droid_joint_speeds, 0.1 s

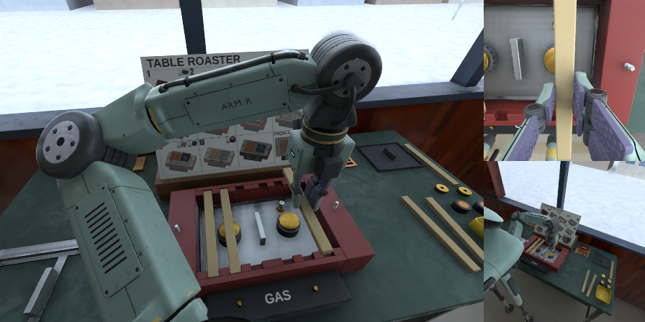R joints -34 107 57 125 -124 -104 78, 486 -181 148, 0 -1 -100, 1 -100 1, 19. Torso joints 539. Base. Camera 240 -15 478, 75 -13 -65, -17 -99 0

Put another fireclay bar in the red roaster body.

[-0.98, 0.01, -0.15, 0.19, -0.17, 0.02, 0.74, 0.93, -0.008, 0.000, 0.000, 0.00]
